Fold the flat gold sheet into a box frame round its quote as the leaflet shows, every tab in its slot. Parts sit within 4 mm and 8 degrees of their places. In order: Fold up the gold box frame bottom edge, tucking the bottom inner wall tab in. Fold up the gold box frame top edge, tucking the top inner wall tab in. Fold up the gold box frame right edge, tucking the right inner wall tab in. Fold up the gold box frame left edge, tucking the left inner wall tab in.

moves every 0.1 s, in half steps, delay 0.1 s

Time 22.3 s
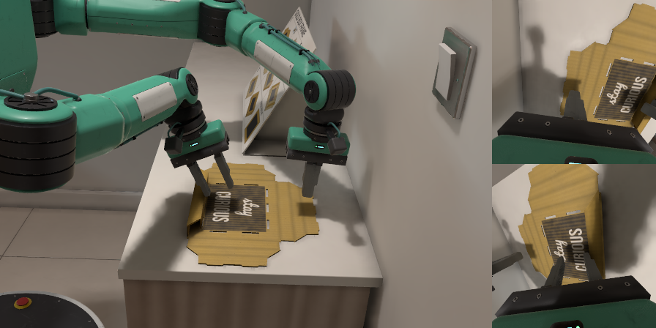C529 R490643474540591500409540501038e435577388 L533642470492600500400492503000e486577548

L499498499
hold
hold
R496498499
R494498497
hold
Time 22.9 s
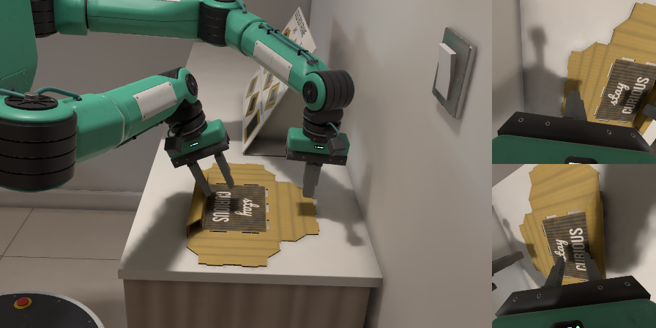C529 R489643474540592500409540501038e435577388 L533642470493600500400493503000e486577548

hold
hold
R499516501500500500462e500508503 L496518501500500500540
R501534501e501514507 L494536506500500500540
R500542500 L496540504500500500540
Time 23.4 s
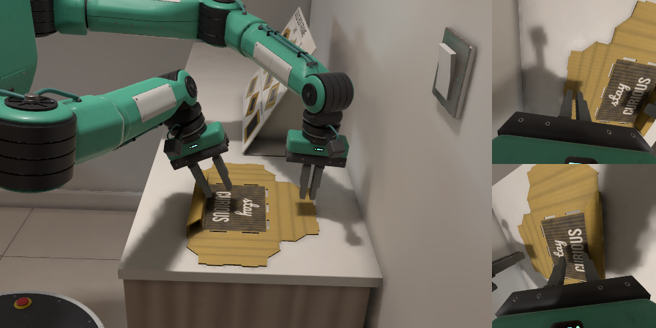C529 R489646474540592500408540501011e435578388 L533645471493600500400493503029e486578548

R499534499 L496530501500500500525
R499526499 L496518499
R497524500 L496512499
R497522500 L499510499
R497528500500498500500 L499514499
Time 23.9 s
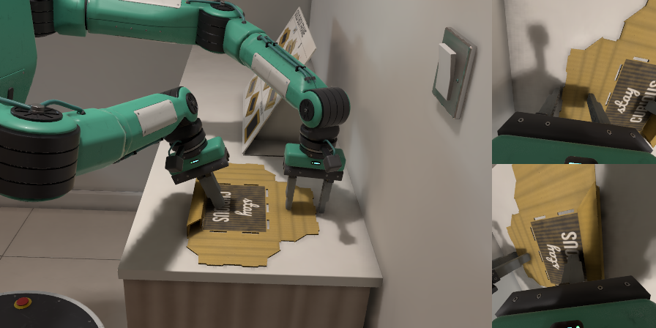C529 R490652474541591499409541501000e435581389 L533650471493600500400493503054e486581548

R496528499
hold
hold
R503530497 L494508500
R507534496 L489504500
L483502500
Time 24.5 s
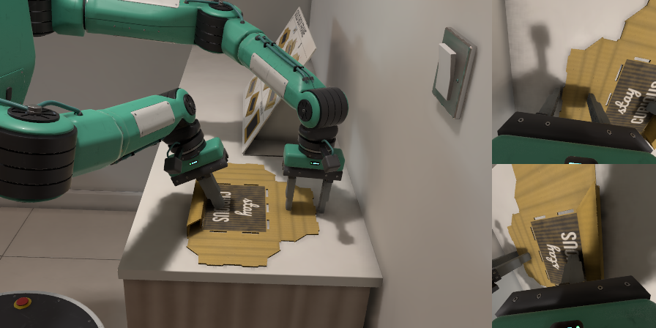C529 R490652474542591500409542501000e435582389 L532650471495600500400495503055e486581548

R509534494 L480500500
L483496500
L480490500
R509534494 L477488500500500503500
L472488500501500501507
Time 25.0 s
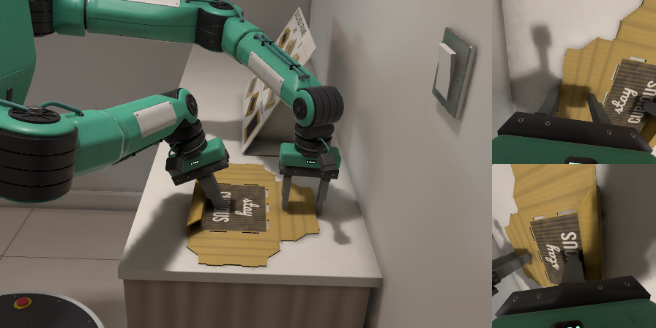C529 R490652474541591500409541501000e435581389 L531649471496600500400496503058e486580550

L469494500500502503500
L466500500501502504500
L467508501501500504500
L473512501501500501500
L480514500
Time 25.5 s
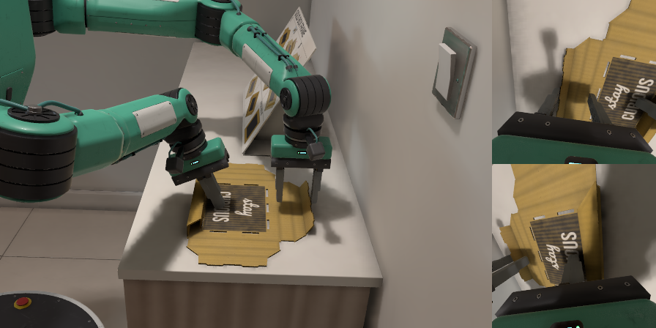C529 R490652474541591500409541501000e435582389 L527645471502600500400502503056e486578554

L483512500
L489506500
L494502500
L518502499500500508510e503496483
L538506499500500511500
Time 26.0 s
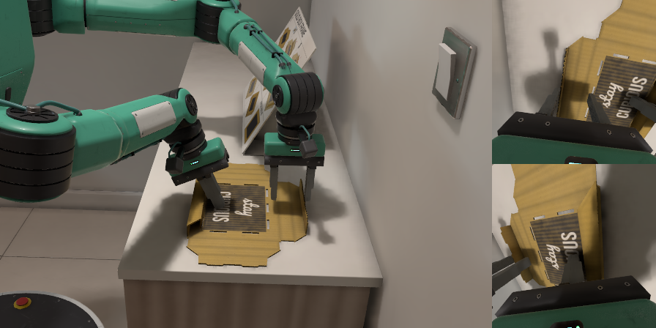C529 R490652474541591500409541500000e435582389 L526644471500600500400500503061e486578553

L538518499501500516494
L525528500500500517500
L511524500500500511500
hold
hold
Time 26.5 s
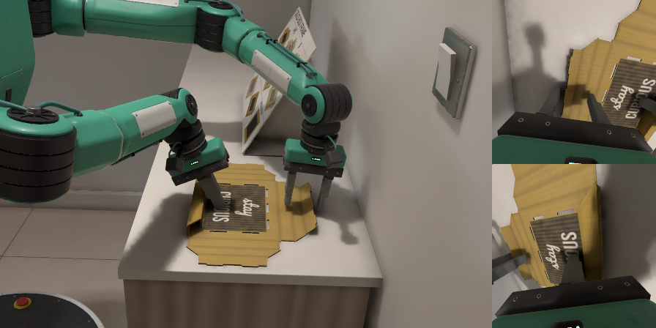C529 R490652474541591501409541500000e435582389 L532648471490599500401490503055e486581547

hold
hold
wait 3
L504504501
hold
L503504500
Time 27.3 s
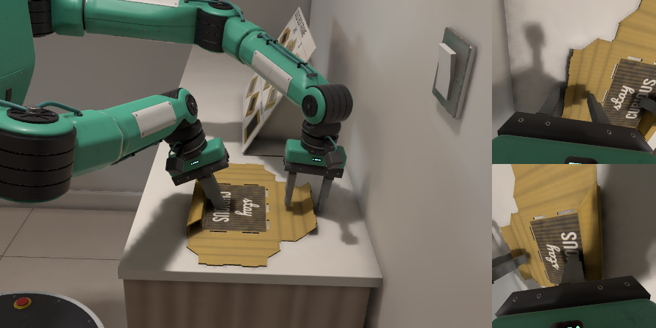C529 R490652474541591501409541500000e435582389 L532649471490600500401490503055e486581547

hold
hold
L500502500
L483502500500500492500
L466504500500500483500
L462502501499500479500
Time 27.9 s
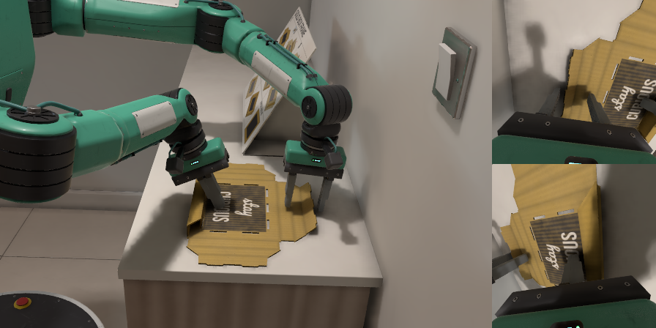C529 R490652474541591501409541500000e435582389 L530649471494600500400494503055e486580551

L469502500499500482500
L480504500499500487500
L489504500
L494498500500500506500
L497490500501500516500
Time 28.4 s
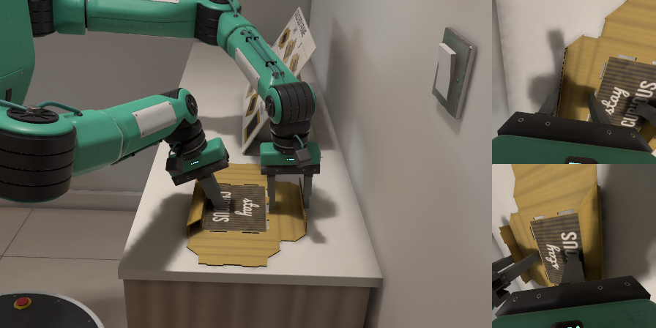C529 R490652474541591501409541500000e435582389 L524649471506600500400506503056e485579555

L497480500503500523500
L494472500503500525500e504490476
L483468500501500524500e502490487
L470468501500500520500e501492496
L465470501500500520500e500496500
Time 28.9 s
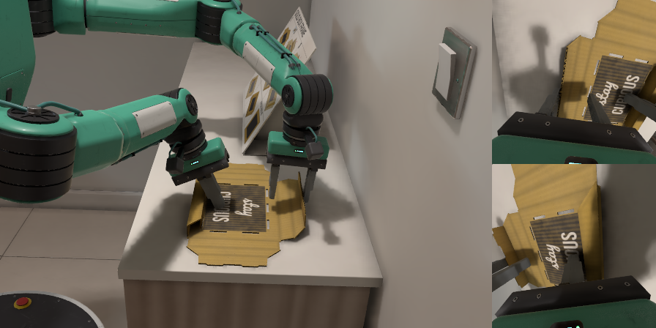C529 R490652474541591501409541500000e435581389 L523642471489599501401489503056e486577553

L466478502501500521500e501494496
L470492501500502517500e501502496
L473506501
L473522501500500500500
L476536501500500492500
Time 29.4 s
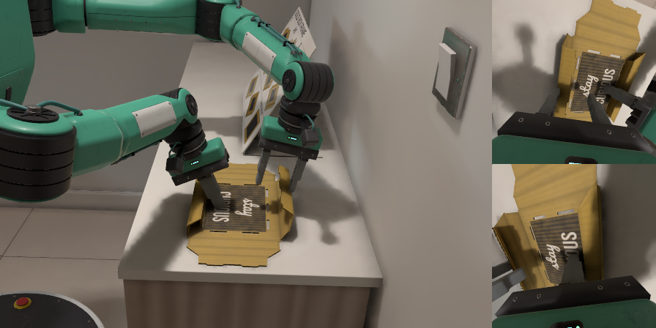C529 R490652474541591501409541500000e435581389 L515638471480598500402480503055e486576554

L477552500500500486500
L482562501500500486500
L492548500500500492500
L500528500500500497500
L517500500500500497500
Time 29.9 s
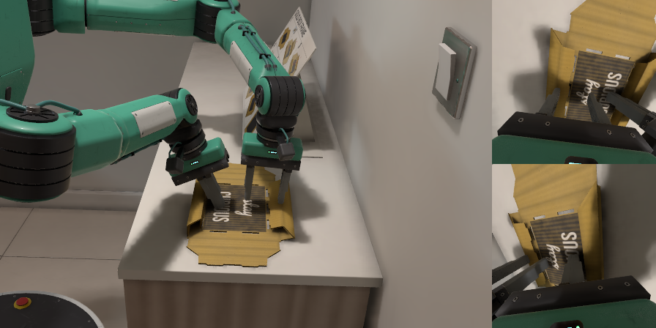C529 R490652474541591501409541500000e435582389 L512647471493600500400493503055e485579558

L530482499500500494500
L537470498
L533472499
L530484499e503484489
L527502499e503492486
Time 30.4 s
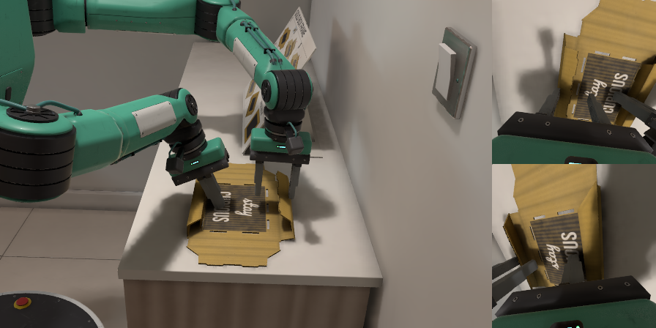C529 R490652474541591501409541500000e435582389 L518642471496600500400496503055e485576556

L518530499500500503500
L510554502
L504550501500500500500
L500528500500500494500
L489510500500500492500
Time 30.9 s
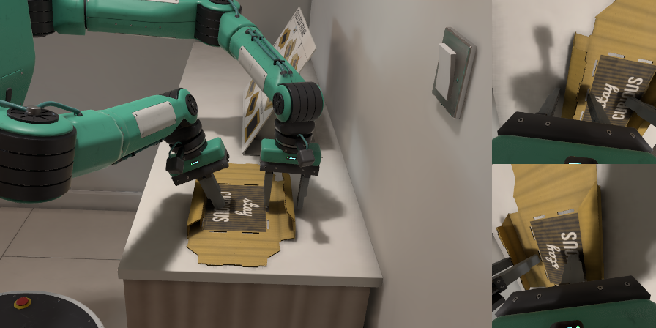C529 R490652474541591501409541500000e435582389 L521650471495600500400495503055e485580554

L479502501
L476490501500500503500
L479478501500500511500
L476476501500500517500
L475478500500500517500
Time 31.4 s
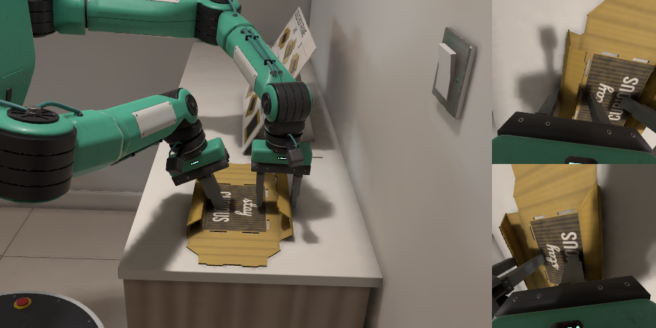C529 R490652474541591501409541500000e435582389 L517647471495600500400495503056e485579556

L476488501501500513500
L479498501500500508500
hold
hold
hold
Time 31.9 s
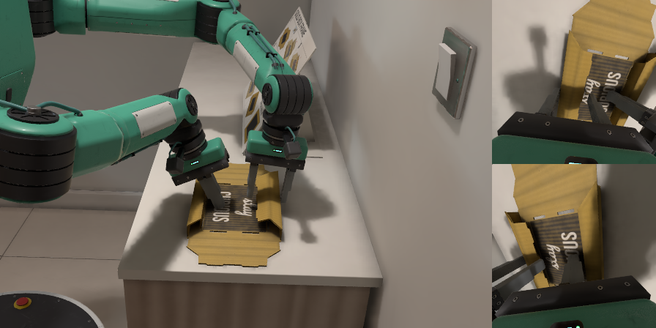C529 R490652474541591501409541500000e435582389 L513645471488599500401488503055e485579557

L497504500503502503484
hold
L496504499500500503500
L497502500
L497502500
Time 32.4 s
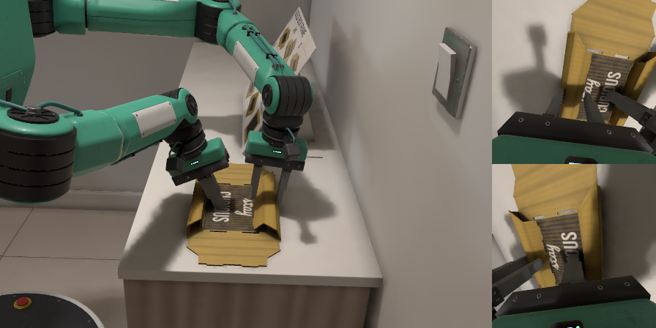C529 R490652474541591501409541500000e435582389 L513645471488599501401488503040e485579557

L494500500
hold
L503506500500500500500
L514516500500500497500
L520522500502500490500
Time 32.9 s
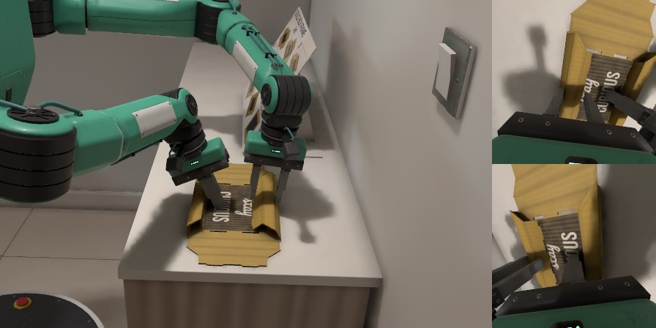C529 R490652474541591501409541500000e435582389 L513645471489599500401489503040e485579557

L518522499500500486500
L513512499e500496500
L507504499499500496500
hold
hold
